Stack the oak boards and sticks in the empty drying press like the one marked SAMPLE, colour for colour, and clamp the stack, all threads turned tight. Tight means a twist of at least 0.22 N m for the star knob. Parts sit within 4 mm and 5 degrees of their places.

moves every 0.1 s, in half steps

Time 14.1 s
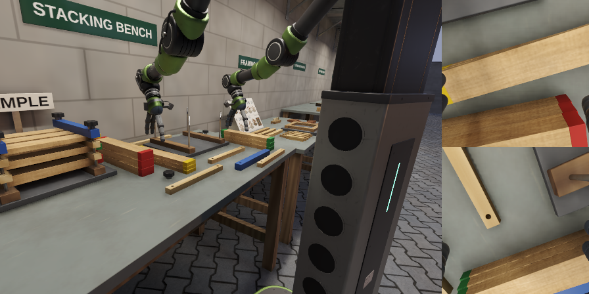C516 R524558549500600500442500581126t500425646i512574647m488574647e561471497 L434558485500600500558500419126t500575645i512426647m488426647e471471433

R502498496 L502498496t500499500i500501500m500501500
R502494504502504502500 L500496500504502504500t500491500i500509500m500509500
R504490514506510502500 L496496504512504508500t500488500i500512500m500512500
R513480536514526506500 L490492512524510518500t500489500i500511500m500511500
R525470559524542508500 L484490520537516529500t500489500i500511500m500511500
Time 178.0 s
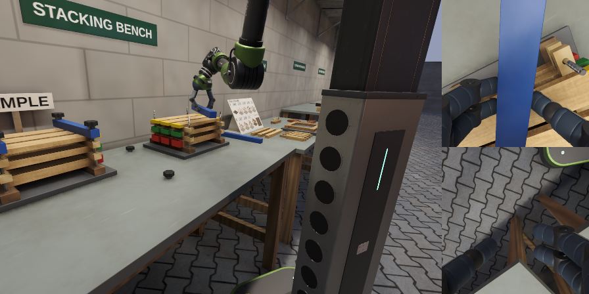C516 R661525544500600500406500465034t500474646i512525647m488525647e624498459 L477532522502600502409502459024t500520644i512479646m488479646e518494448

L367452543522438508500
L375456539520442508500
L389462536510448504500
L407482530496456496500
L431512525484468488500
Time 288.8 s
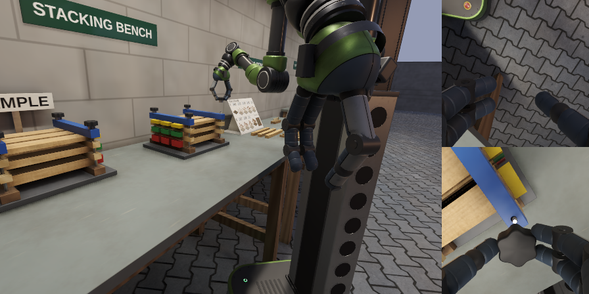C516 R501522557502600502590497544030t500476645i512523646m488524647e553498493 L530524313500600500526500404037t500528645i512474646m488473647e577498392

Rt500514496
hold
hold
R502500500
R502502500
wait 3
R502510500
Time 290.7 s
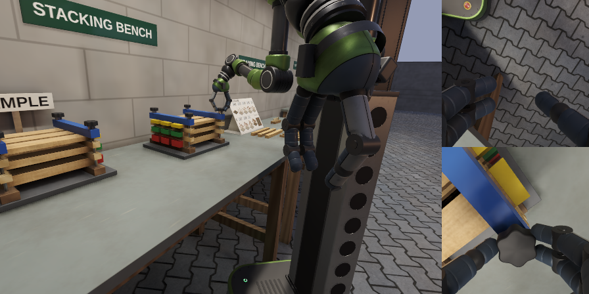C516 R501536558502600502594497533030t500476645i512523646m488524647e555498488 L530524313500600500526500404037t500528645i512474646m488473647e577498392

R502502502500592500500t500518493i500486495m500483494
R502502502500600500500t500520493i500484495m500481494
R502502502502602500500
R502502502502596500500
R502500502502584502500
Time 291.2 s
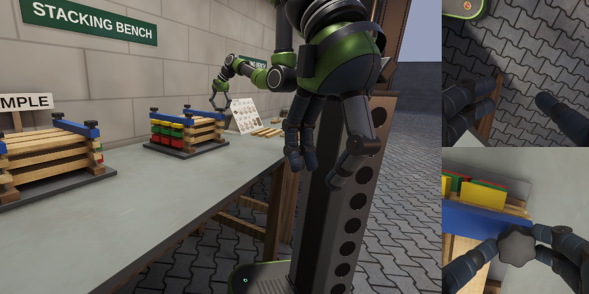C516 R501536558504600500594497466030t500476645i512523646m488523647e561497481 L530524313500600500526500404037t500528645i512474646m488473647e577498392

R502498502502556502500
R502494500
R500494500500512500500
Rt500514496i500489497m500486496
Rt500516495i500488496m500484495
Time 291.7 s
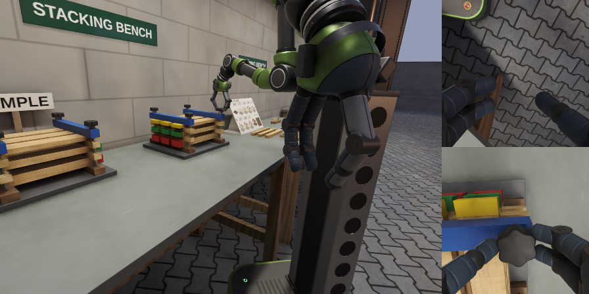C516 R501536558503600500583497444030t500476645i512523646m488524647e563497479 L530524313500600500526500404037t500528645i512474646m488473647e577498392

Rt500518494i500486495m500482494
Rt500520493i500484494m500481494
hold
Rt500510497i500492497m500490497
Rt500499500i500500501m500499500
R502496500t500498500i500501500m500501500
Rt500497500i500502500m500502500
Rt500497500i500503500m500503500
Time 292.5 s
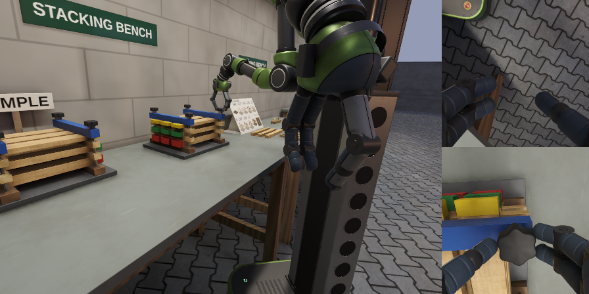C516 R501536558503600500583497444035t500474645i512525647m488526647e563497479 L530524313500600500526500404037t500528645i512474646m488473647e577498392

Rt500493500i500508499m500508499
Ri500507500m500507499
hold
hold
hold
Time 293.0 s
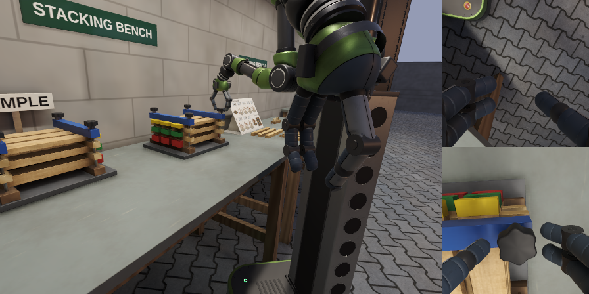C516 R501536558503600500583497444049t500467645i512532647m488533646e563497479 L530524313500600500526500404037t500528645i512474646m488473647e577498392

R506500498500500502500
R516498490500500506500t500499500
R532496497500490506500m500499500
R552496515500476506500
R564498521500462502500
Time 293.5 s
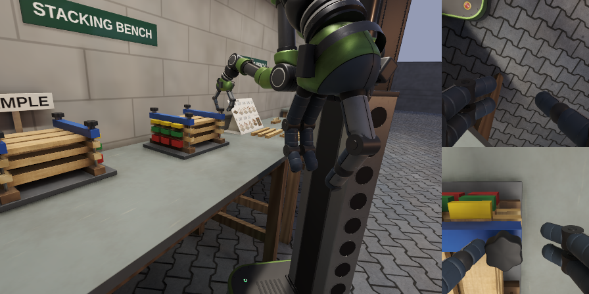C516 R505535558500600500586500448052t500463645i512533647m488533646e563496476 L530524313500600500526500404037t500528645i512474646m488473647e577498392

R574500508500454502500t500503500
R564500481500452500500
R541500451500450500500t500508500
R503500440500448500500t500508500
R465500445498446500500t500503500
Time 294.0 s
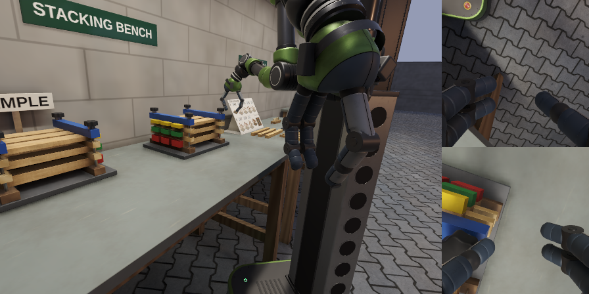C516 R515535554499600501598501482043t500472645i512533647m488533646e560495470 L530524314500600500526500404037t500528645i512474646m488473647e577498392

R440500479500448498500t500497501
R430502519500448498500t500494501
R443504555500452500500t500492501
R466502581498460500500t500490501
R502502588500472500500t500493501
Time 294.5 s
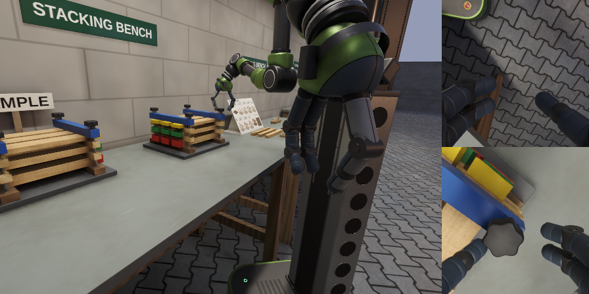C516 R504535558500600500599500517053t500462646i512533647m488533646e557498483 L530525312500600500526500404037t500528645i512474646m488473647e577498392

R539502569t500499500
R563500533t500502500
R572498493t500504499
R557498457t500505499
R529498429t500506499
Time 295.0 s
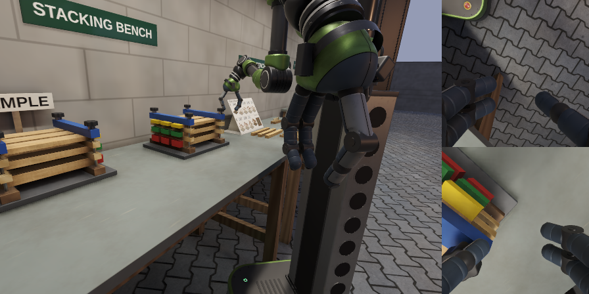C516 R515536563500600500598500520048t500468645i512533647m488533646e554498486 L530524314500600500526500404037t500528645i512474646m488473647e577498392

R492500424
R455502441t500498501
R437502475t500495501
R432502513t500492502
R445502547t500490502
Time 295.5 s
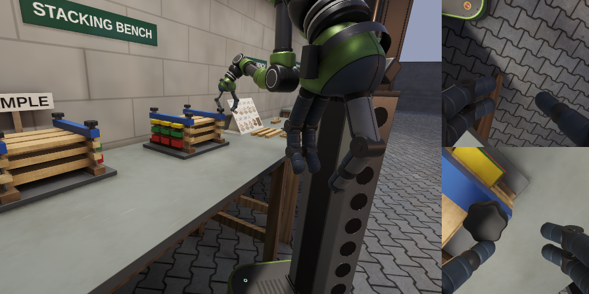C516 R507536553500600499598500522047t500468645i512533647m488533646e558497480 L530525312500600500526500404037t500528645i512474646m488473647e577498392

R470502573t500490502
R506504576
R541502557t500501500
R564500523t500503499
R570498485t500505499
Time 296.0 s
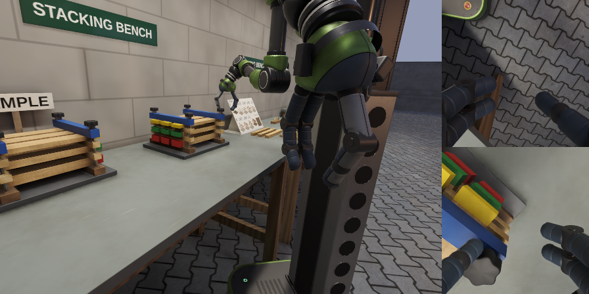C516 R510536566500600500598500520056t500460646i512533647m488533646e554498489 L530524314500600500526500404037t500528645i512474646m488473647e577498392

R555498453t500506499
R524498426t500506499
R486498426t500501500
R451500445
R434502479t500495501
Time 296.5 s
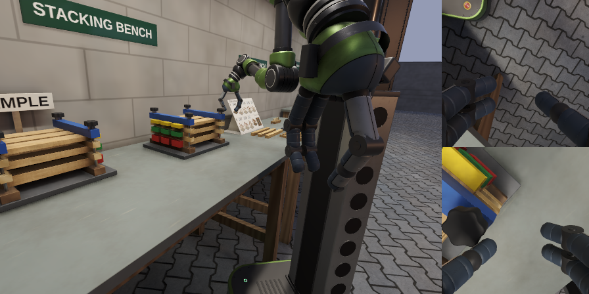C516 R512536554500600500598500520041t500474644i512533647m488533646e557497479 L530524313500600500526500404037t500528645i512474646m488473647e577498392

R434502519t500492501
R445502539t500489502
Rt500489502
R483504528
hold
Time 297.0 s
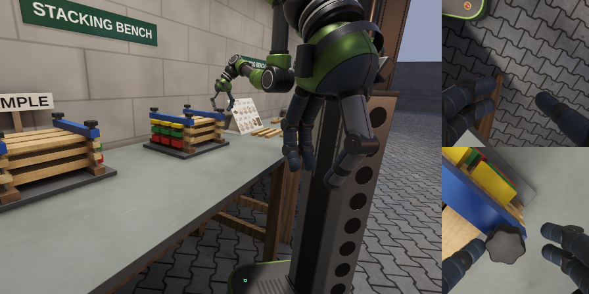C516 R503536559500600500598500521054t500462646i512533647m488533646e556498485 L529524314500600500526500404037t500528645i512474646m488473647e577498392

Rt500503499
Rt500504499
hold
Rt500503500
R504500512t500503500
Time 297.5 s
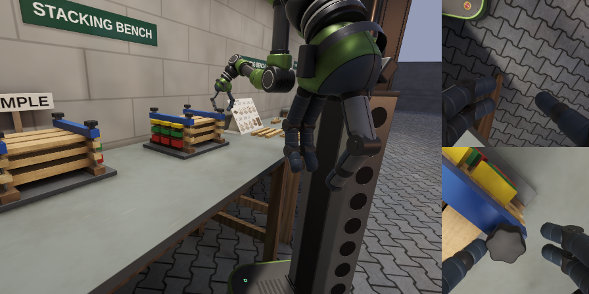C516 R503536558500600500598500521051t500464646i512533647m488533646e556498485 L530524313500600500526500404037t500528645i512474646m488473647e577498392

R509500534t500503500
R525500547t500503500
R543500545t500504499
R559500525t500506499
R568500497t500507499
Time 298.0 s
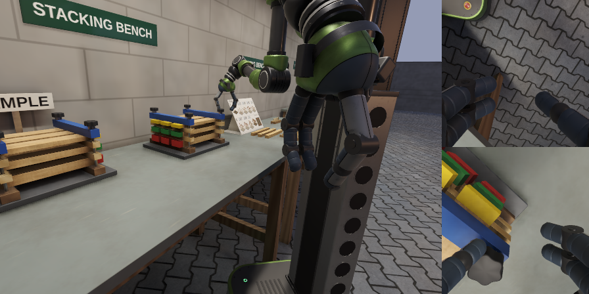C516 R509536566500600500598500520052t500463646i512533647m488533646e554498489 L530524313500600500526500404037t500528645i512474646m488473647e577498392

R561500465t500507499
R539500439t500505500
R505500430
R473500439t500499500
R451500463t500496501
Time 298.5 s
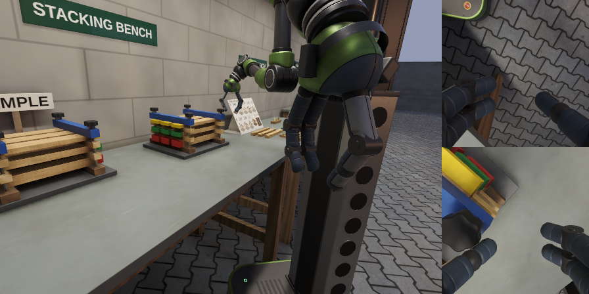C516 R513536555500600500598500521042t500474644i512533647m488533646e557497479 L530524313500600500526500404037t500528645i512474646m488473647e577498392

R438502491t500494501
R442502521t500491501
R453502549t500489501
R463504555t500490501
R471512527t500497501
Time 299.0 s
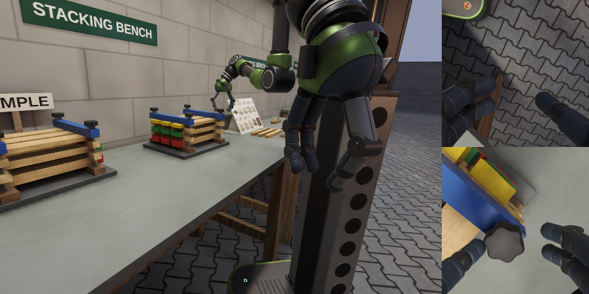C516 R503537559500600500598500521053t500462645i512533647m488533646e556498485 L530524313500600500526500404037t500528645i512474646m488473647e577498392

R478514500
Rt500503500
hold
Rt500504499
hold
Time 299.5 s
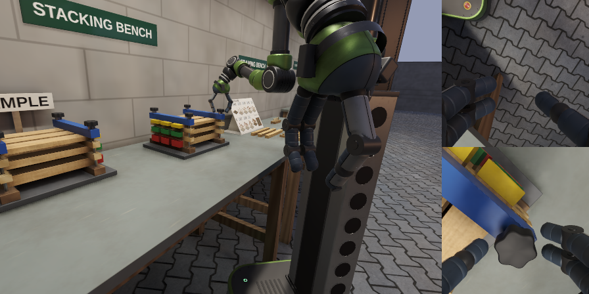C516 R501538557500600500598500521050t500465645i512533647m488533646e556498486 L530524313500600500526500404037t500528645i512474646m488473647e577498392

Rt500501500
R500500502
hold
R502498500500496500500
R502498500500490500500
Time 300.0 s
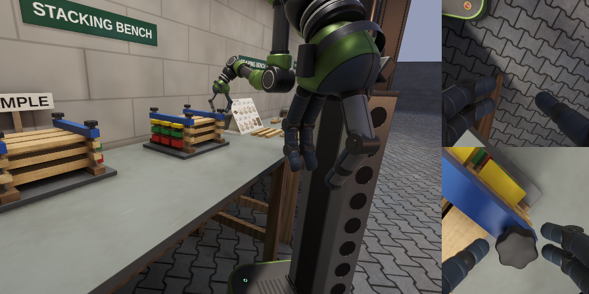C516 R501538558500600500598500521050t500466646i512533647m488533646e556498486 L530524313500600500526500404037t500528645i512474646m488473647e577498392

R502498500500480500500
R502496500500470500500
R500496500500462502500
R500496500500458502500
R500496502500462500500t500505500i500495500m500495500
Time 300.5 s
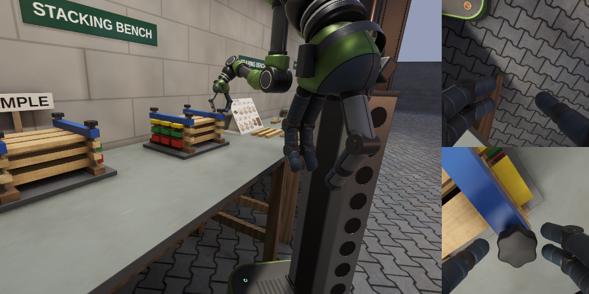C516 R501538558500600500590500544049t500466646i512533647m488533646e555498489 L530524313500600500526500404037t500528645i512474646m488473647e577498392

R502496500500470500500
R502496500498480500500t500505500i500495500m500495500
Rt500505500i500495500m500495500
R502498500500498500500t500505500i500495500m500495500
R502500500500502500500t500505500i500495500m500496500
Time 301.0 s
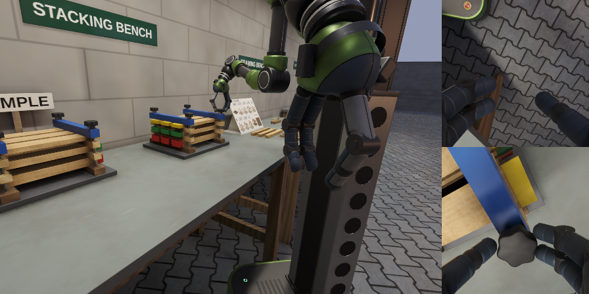C516 R501537558500600500584500554035t500473646i512525647m488526646e553498492 L530524313500600500526500404037t500528645i512474646m488473647e577498392

R502500500500522500500t500505500i500495500m500500501
R502500500500552500500t500501500i500495500m500501500
R502500500500586500500t500505498i500497499m500496499
R502500500500610500500t500513495i500492497m500490497
R502500500500620500500t500518494i500488496m500486496
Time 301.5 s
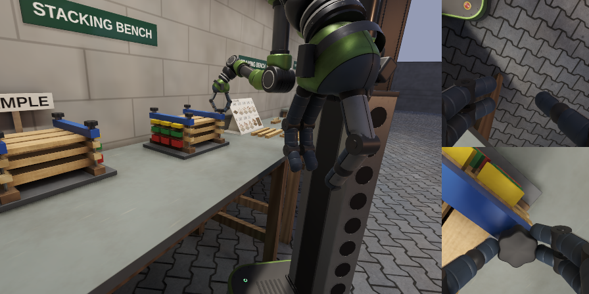C516 R501538558501600500600499507030t500476645i512523646m488525646e556498486 L530524313500600500526500404037t500528645i512474646m488473647e577498392

R502498500500618502500t500518493i500486495m500486496
R502498500502592502500t500520493i500484495m500485496
R500498500502556502500t500520492m500484495
hold
hold
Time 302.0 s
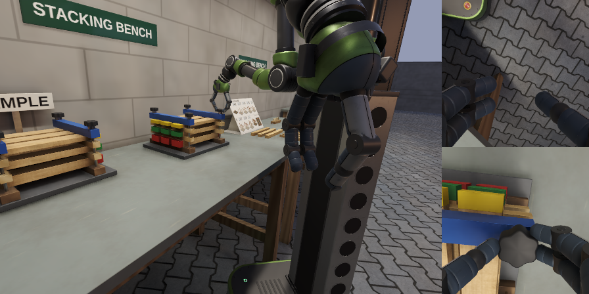C516 R501538558500600500591500459029t500477645i512522646m488524646e561497479 L530524313500600500526500404037t500528645i512474646m488473647e577498392

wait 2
Rt500515495i500487496m500487497
R500498500500498502500t500505499i500496499m500496499
R500498500500496502500t500499500i500501500m500501500
R500498500500488500500t500498500i500502500m500502500
R500498498500462500500t500497500i500503500m500503500
